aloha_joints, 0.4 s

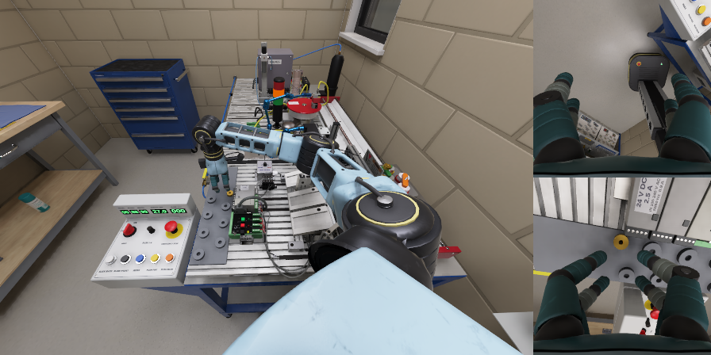R joints 64 45 -62 85 -109 97 69, 533 -259 83, 0 0 -100, -83 56 0, 35, tips 18 -25 131, 19 26 131, -19 25 131, -19 -25 131. L joints 115 73 -86 116 -70 111 -42, 379 301 304, 0 0 -100, 0 -100 0, 112, tips 19 66 131, 19 -66 131, -19 -66 131, -19 66 131. Torso joints 749. Base. Head -46 46. Camera 110 -57 571, 48 -50 -72, -72 -70 0
[2.007, 1.268, -1.497, 2.026, -1.221, 1.945, -0.740, 1.00, 0.019, 0.066, 0.131, 0.019, -0.066, 0.131, -0.019, -0.066, 0.131, -0.019, 0.066, 0.131, 1.124, 0.779, -1.091, 1.488, -1.900, 1.693, 1.204, 0.31, 0.018, -0.025, 0.131, 0.019, 0.026, 0.131, -0.019, 0.025, 0.131, -0.019, -0.025, 0.131, 0.749, 0.000, 0.000, 0.000, -0.799, 0.800]

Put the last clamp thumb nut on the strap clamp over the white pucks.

[2.007, 1.267, -1.497, 2.026, -1.221, 1.945, -0.740, 1.00, 0.019, 0.066, 0.131, 0.019, -0.066, 0.131, -0.019, -0.066, 0.131, -0.019, 0.066, 0.131, 1.088, 0.772, -1.107, 1.463, -1.923, 1.642, 1.190, 0.31, 0.018, -0.025, 0.132, 0.019, 0.025, 0.131, -0.019, 0.025, 0.131, -0.019, -0.025, 0.131, 0.749, 0.000, 0.000, 0.000, -0.799, 0.800]
